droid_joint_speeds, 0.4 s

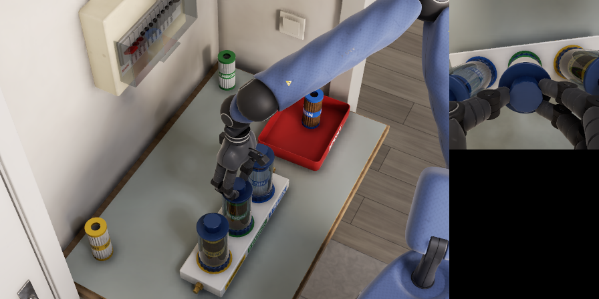R joints 137 14 -110 117 -61 37 86, 573 73 1081, 1 0 -100, -31 95 0, 32, tips 0 -28 176, 15 27 178, -15 26 177. Torso joints 560. Camera -287 648 2472, 54 -34 -77, -55 -84 -1

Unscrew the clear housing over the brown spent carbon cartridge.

[0.14, -0.06, -0.17, 0.00, 0.22, 0.06, -1.79, 0.89, 0.000, 0.000, 0.000, 0.000, 0.000, 0.000, 0.000, 0.000, 0.000, -0.001]
